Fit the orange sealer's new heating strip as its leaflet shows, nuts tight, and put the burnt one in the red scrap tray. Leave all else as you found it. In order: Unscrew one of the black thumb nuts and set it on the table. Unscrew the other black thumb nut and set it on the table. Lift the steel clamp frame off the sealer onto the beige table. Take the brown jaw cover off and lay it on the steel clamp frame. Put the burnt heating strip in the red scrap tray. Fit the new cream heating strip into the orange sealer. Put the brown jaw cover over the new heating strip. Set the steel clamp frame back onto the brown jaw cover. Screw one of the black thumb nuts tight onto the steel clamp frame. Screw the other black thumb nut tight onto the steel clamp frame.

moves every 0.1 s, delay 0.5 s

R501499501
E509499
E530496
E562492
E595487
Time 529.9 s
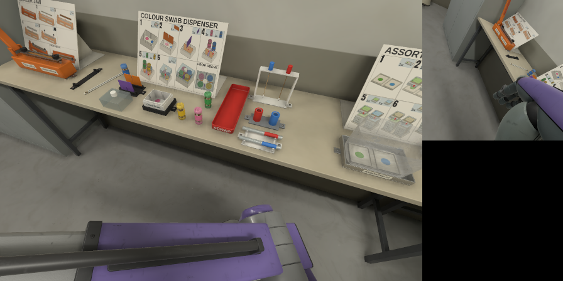C550 R381581271500600500468500595093t515490622i521603619m504605623r487605619l472601598e415544249 E481551

E623484
E641481
E648480
E643481
E626484
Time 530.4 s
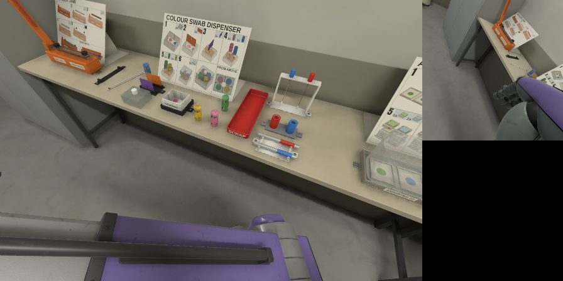C549 R389581288500600500482500598093t515490622i521603619m504605623r487605619l472601598e419544262 E490550

E597487
E561492
hold
hold
hold
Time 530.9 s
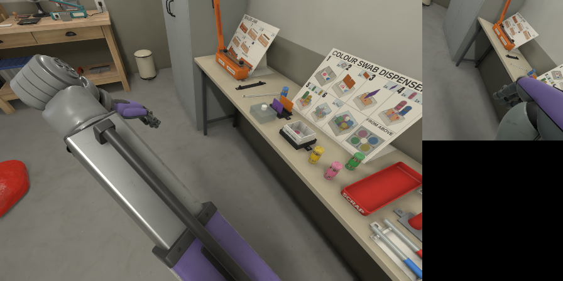C544 R455583346500600500553500585093t515490622i521603619m504605623r487605619l472601598e460546306 E532544

hold
hold
hold
hold
E487501
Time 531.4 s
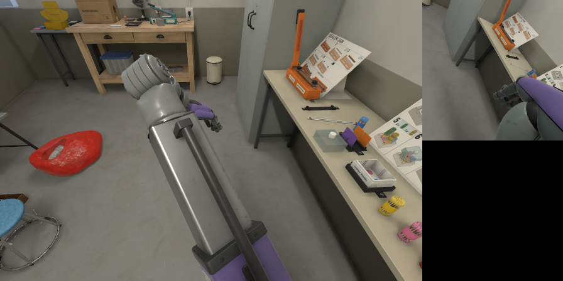C542 R488584353500600500574500567093t515490622i521603619m504605623r487605619l472601598e482547313 E548542

E462503
E427506
E395509
E370511
E359512
E363512
E381511
E411508
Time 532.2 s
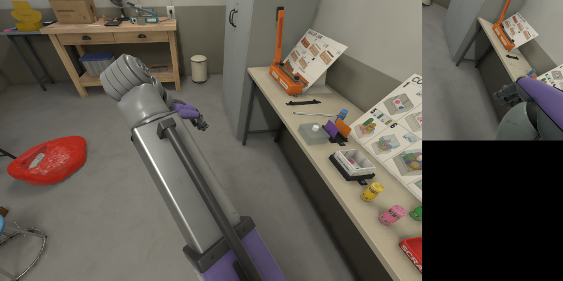C542 R473584351500600500565500576093t515490622i521603619m504605623r487605619l472601598e472546311 E541543

E447505
hold
hold
hold
hold
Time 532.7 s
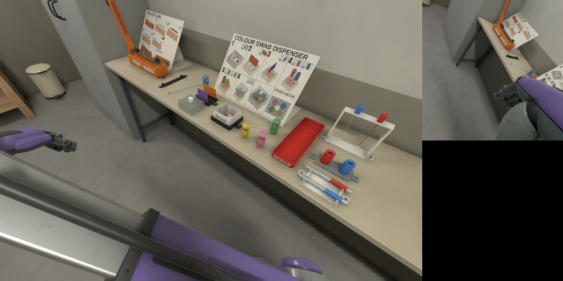C546 R401582307500600500501500600093t515490622i521603619m504605623r487605619l472601598e426545275 E501546

hold
hold
hold
B500502499
B501506498
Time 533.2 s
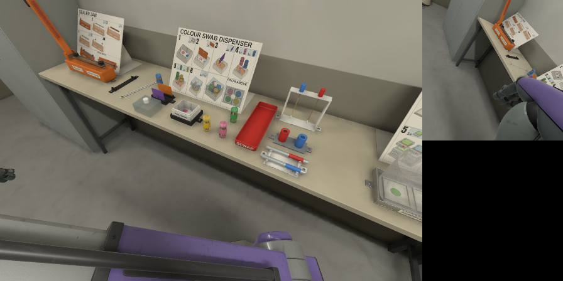C547 R389582288500600500483500599093t515490622i521603619m504605623r487605619l472601598e419545261 E490547

B502510497
B502514496
B502518494
B503522493
B504526492
B505530491
B505533489
B505536488
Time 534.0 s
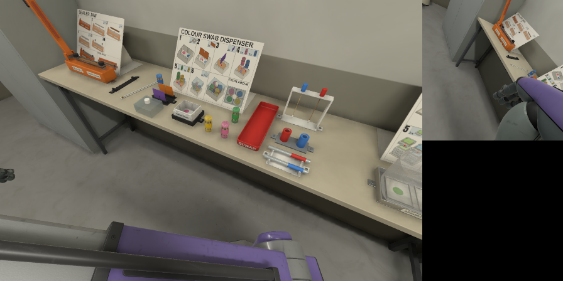C547 R389582288500600500483500599093t515490622i521603619m504605623r487605619l472601598e419545261 E490547

B506541487
B507544486
B508548485
B508550484
B508552483
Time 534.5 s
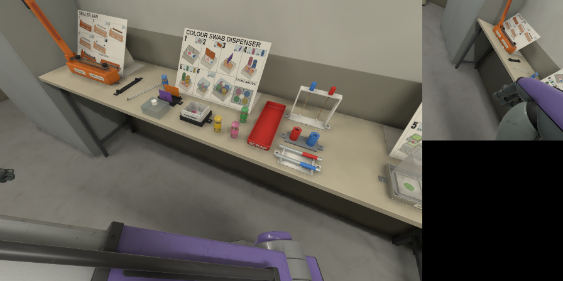C547 R389582288500600500483500599093t515490622i521603619m504605623r487605619l472601598e419545261 E490547

B508555482
B509558482
B510561481
B510564479
B510565479
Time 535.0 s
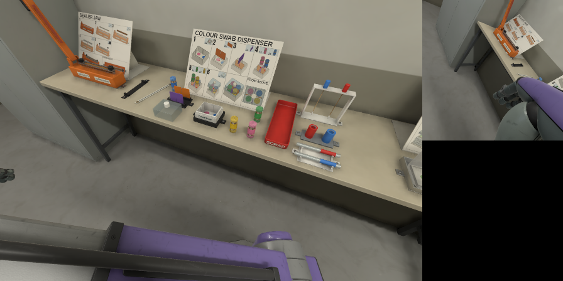C547 R389582288500600500483500599093t515490622i521603619m504605623r487605619l472601598e419545261 E490547

B511568478
B511569478
B511570477
R501499500 B512572477
B512574477
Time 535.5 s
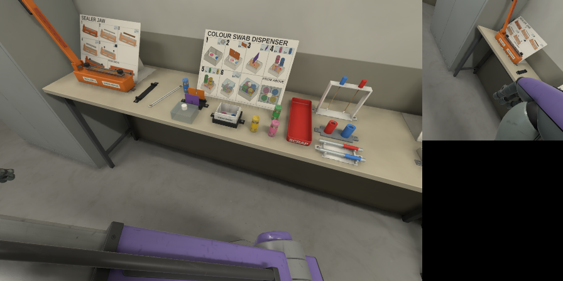C547 R389582288500600500483500599093t515490622i521603619m504605623r487605619l472601598e419545261 E490547

B512574476
B512576475
B513577475
B512575476
B512575476
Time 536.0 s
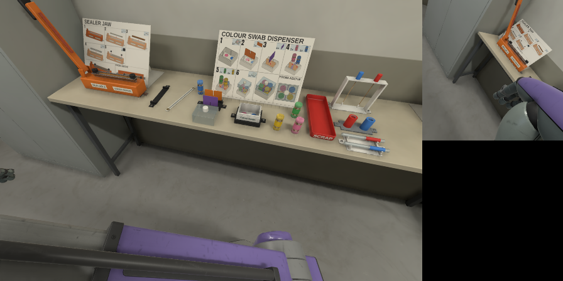C547 R389582288500600500483500599093t515490622i521603619m504605623r487605619l472601598e419545261 E490547

B512575476
B513575476
B512574477
B512574477
B512574476
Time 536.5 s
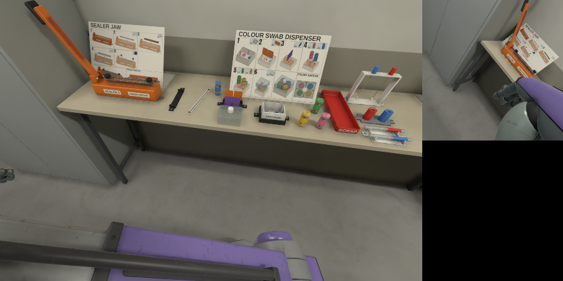C547 R389582288500600500483500599093t515490622i521603619m504605623r487605619l472601598e419545261 E490547

B512573476
B511571477
B511569478
B511568478
B511567479
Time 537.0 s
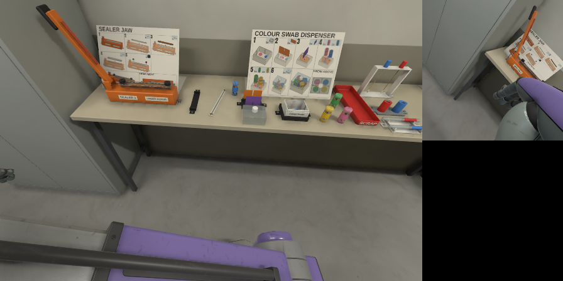C547 R389582288500600500483500599093t515490622i521603619m504605623r487605619l472601598e419545261 E490547

B510564480
B510562480
B509558481
B509555482
B508554483
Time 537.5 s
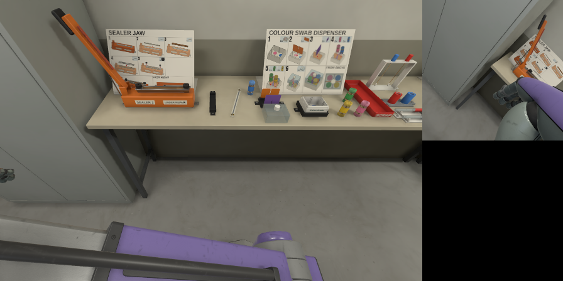C547 R389582288500600500483500599093t515490622i521603619m504605623r487605619l472601598e419545261 E490547

B508551484
B507547485
B507544486
B506540487
B506537488
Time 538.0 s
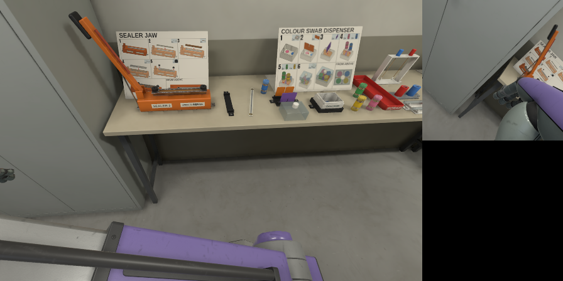C547 R389582288500600500483500599093t515490622i521603619m504605623r487605619l472601598e419545261 E490547

B505534489
B505530490
B504526492
B503522493
B502519494
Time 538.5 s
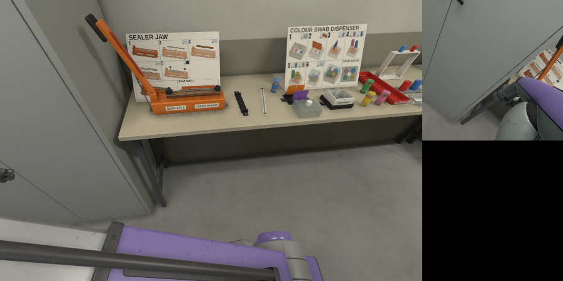C547 R389582288500600500483500599093t515490622i521603619m504605623r487605619l472601598e420545261 E490547

B502515495
B502511497
B501506498
hold
hold
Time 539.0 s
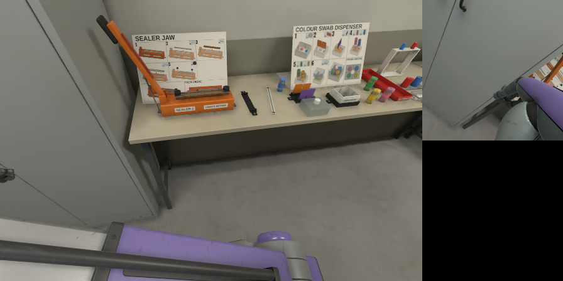C547 R389582288500600500483500599093t515490622i521603619m504605623r487605619l472601598e419545261 E490547

hold
hold
hold
Rr500499500
Ri501500500m501500500r500482503l500494503
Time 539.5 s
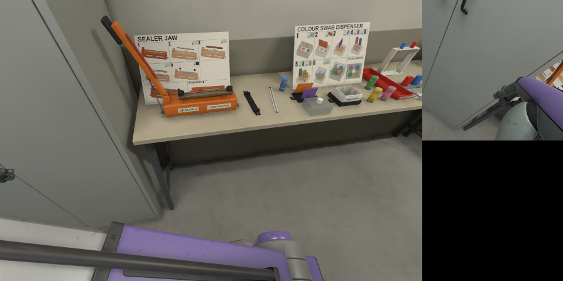C547 R389582288500600500483500599093t515490622i521603619m504605623r487605619l472601598e419545261 E490547

Ri502500500m502500500r501452496l501474507
Rr502437476l507445495
Ri502500500r503446462l509440475
Rr503470462l508457467
Rr501490481l504483476
Rr501498494l502495489
R502499502t500502500i500499500m500498500r500499495l502498495
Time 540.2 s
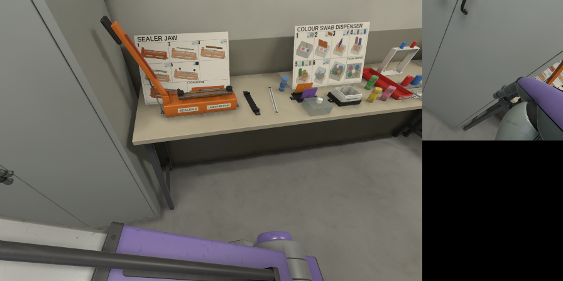C547 R389582288500600500483500599093t515490622i522603619m505605623r488587622l472594602e419545261 E490547

R509498509t500505500i500496501m500495500
R518497518t500509500i500493502m500492500l501500498
R528497530t500510500i500491503m500490500
R535496538t500511500i500491503m500489500
R540495543t500511500i500491502m500488500
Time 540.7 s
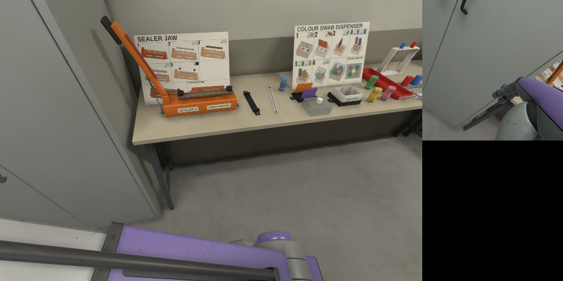C547 R389582288500600500483500599093t515490622i524603619m506605623r491533583l481534574e419545261 E490547

R541495543t500511500i500491501m500488500
R542495544t500509500i500491501m501488500
R542495545t500507500i500490500m501489500
R541495544t500505500i500490500m500495500
R541495544t500505500i500497500m500496500
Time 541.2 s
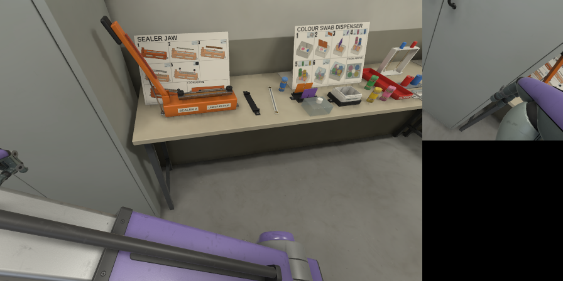C547 R398581298500600500483500598078t515501622i524594622m506594623r491532579l482532570e428545270 E490547

R541495544t500505500i500498500m500499500
R541495544t499500500i500498500
R542495544t500501500
R541495543t500497500
R541495543t501506499i499496500m500496499r500499498l501500499
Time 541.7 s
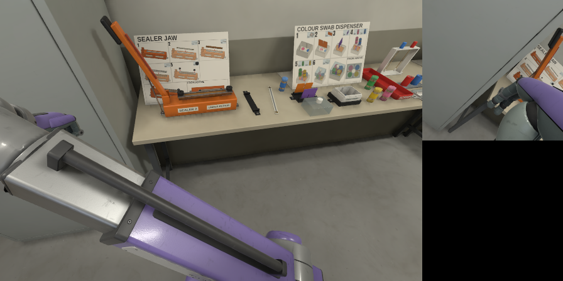C547 R418579319500600499483500598049t515514622i524579623m507577623r491532579l482532570e446544287 E490547

R541495544t500502500i499500500m500499500r500499499l500500501
R541495544i500501500l500500501
R541495544m500502500
R542495544
R541495544
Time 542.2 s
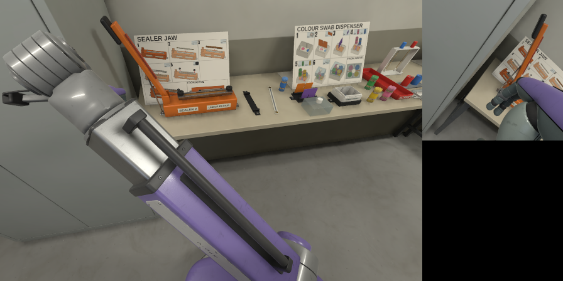C547 R438577340500600499482501598044t515517622i524576623m507576623r491532579l482532570e463543305 E490547

R541495543
R541495543
R542495544
R542495544
R541495543
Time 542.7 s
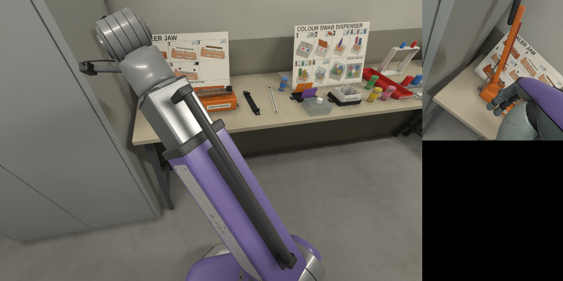C547 R458575362500600499483501598042t515519622i524576623m507576623r491531578l481532570e479541322 E490547

R541495544
R541495544
R541495543
R541494543
R542495543
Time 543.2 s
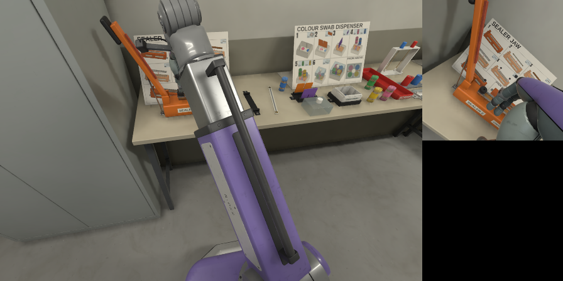C547 R477573383500600499483501598042t515519622i524576623m507576623r491531578l481532570e495539340 E490547

R541495542
R537495539
R530496532
R523498523
R513498512
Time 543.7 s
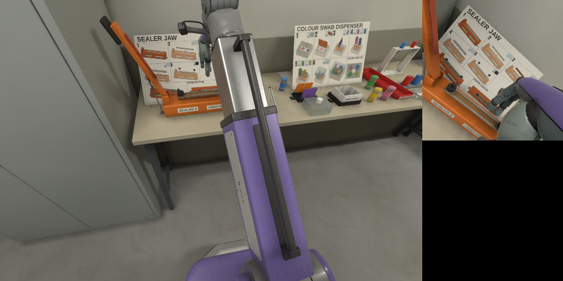C547 R497570404500600499483501598042t515519622i524576623m507576623r491531578l481532570e511536359 E490547

hold
hold
hold
hold
hold
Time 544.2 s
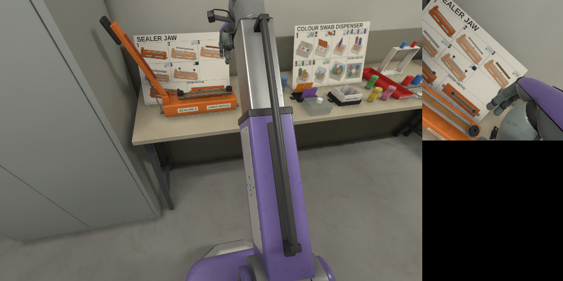C547 R513569422500600499483501598042t515519622i524576623m507576623r491531578l481532570e524533375 E490547

hold
R501498499
hold
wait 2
R500500499
hold
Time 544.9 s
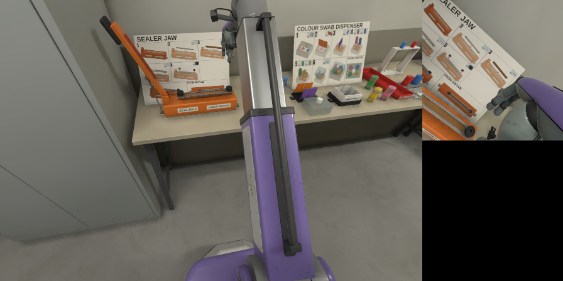C547 R514569423500600500483500599042t515519622i524576623m507576623r491531578l481532570e525533376 E490547

hold
Re500499499
Re501499500
hold
Re501499500
hold
Re501499500
R501500499e501500500
R501499499e500498498
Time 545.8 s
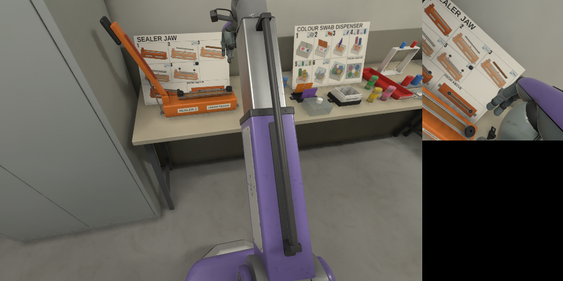C547 R514569423500600500483500599042t515519622i524576623m507576623r491531578l481532570e525534376 E490547

Re500499499
Re500499499
Re500497499
Re500498499
Re500498499
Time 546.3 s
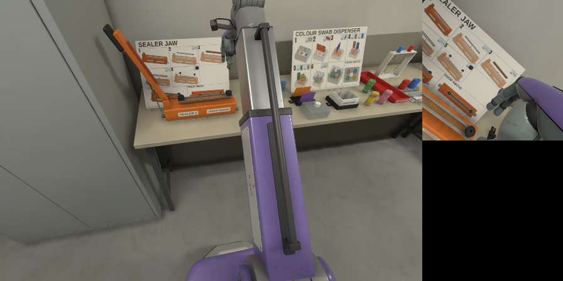C547 R514575423500600500483500599042t515519622i524576623m507576623r491531578l481532570e525539375 E490547

Re500498499
Re500498499
Re500497499
Re500498499
Re500497499
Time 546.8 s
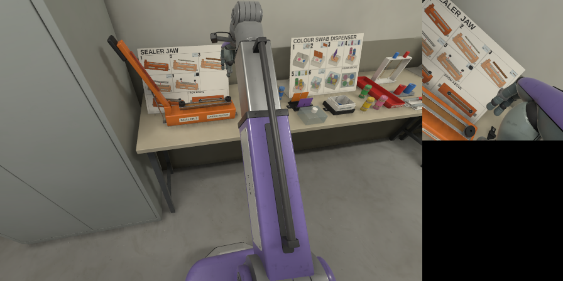C547 R514583423500600500483500599042t515519622i524576623m507576623r491531578l481532570e525546375 E490547

Re500497499
Re500497499
Re500497499
Re500497499
Re500497499
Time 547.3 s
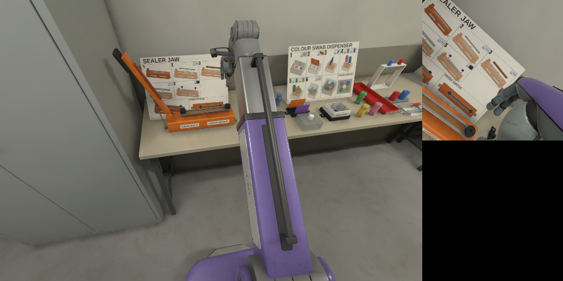C547 R514594423500600500483500599042t515519622i524576623m507576623r491531578l481532570e525556374 E490547

Re500497499
Re500496499
Re500497499
Re500496499
Re500496499
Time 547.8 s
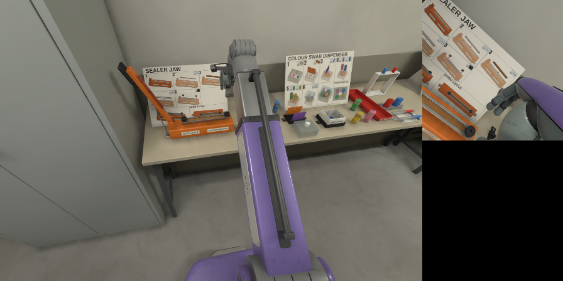C547 R514606423500600500483500599042t515519622i524576623m507576623r491531578l481532570e525566373 E490547

Re500496499
Re500496499
Re500496499
Re500496499
Re500495499
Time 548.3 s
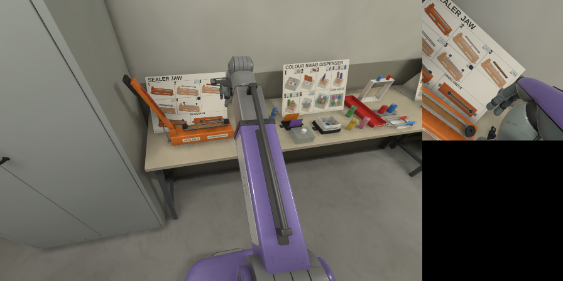C547 R514619423500600500483500599042t515519622i524576623m507576623r491531578l481532570e525577372 E490547

Re500496499
Re501497500
Re500497499
Re500497500
Re500497499
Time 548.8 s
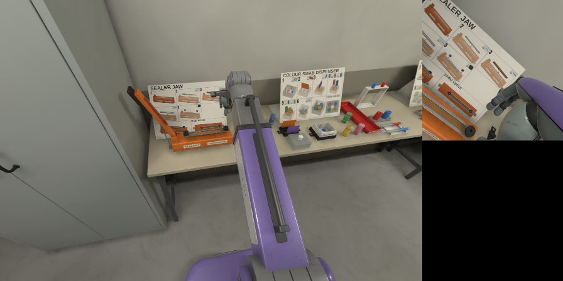C547 R514631423500600500483500599042t515519622i524576623m507576623r491531578l481532570e525587372 E490547

Re500496500
hold
R501498500e500497500
Re500498500
Re500497500
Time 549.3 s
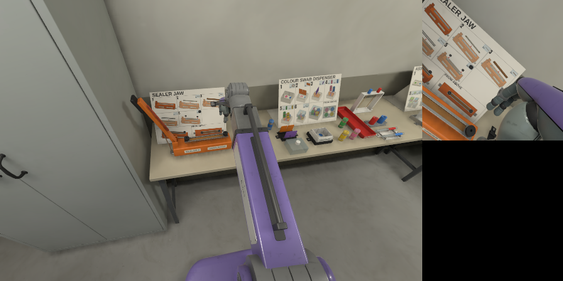C547 R514641423500600500483500599042t515519622i524576623m507576623r491531578l481532570e526596371 E490547

R501498499
Re500498500
hold
hold
hold
